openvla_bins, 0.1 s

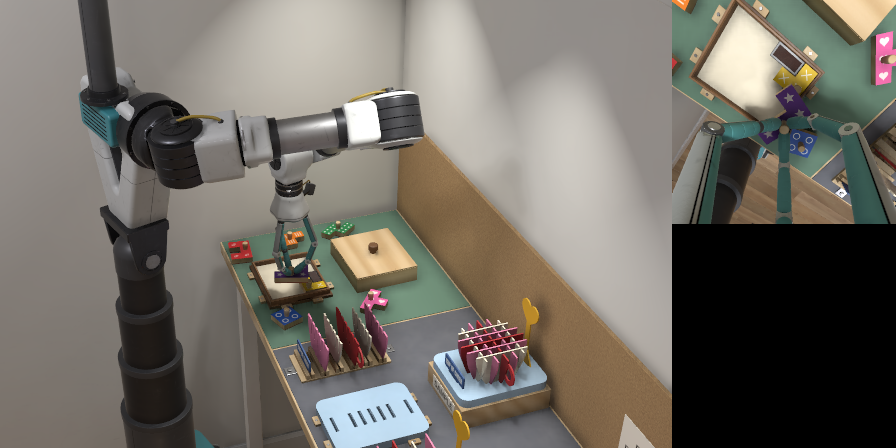R -101 101 2264, 0 85 53, 47 47 -75, 8, tips 0 -10 198, 9 5 199, -9 5 199. Base. Camera 1375, 0 -85 -53

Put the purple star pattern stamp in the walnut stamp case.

127 134 132 126 123 125 0 128 128 128 128 128 128 128 128 128 128 128 128
